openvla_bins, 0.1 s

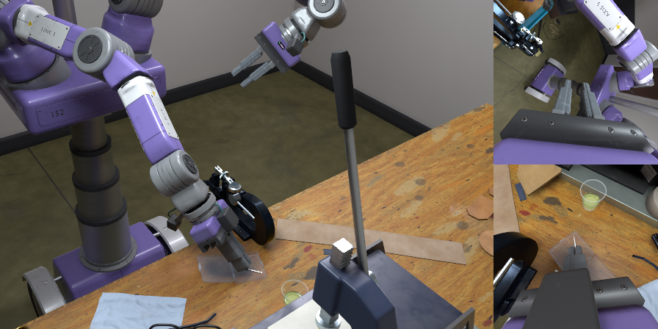R -10 194 1006, 56 79 26, -26 46 -85, 1. L -10 -188 1086, -77 57 28, -62 -76 -18, 20. Camera 765, 4 -81 -58

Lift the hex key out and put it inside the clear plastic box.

128 128 128 128 129 130 31 128 128 128 128 128 128 55
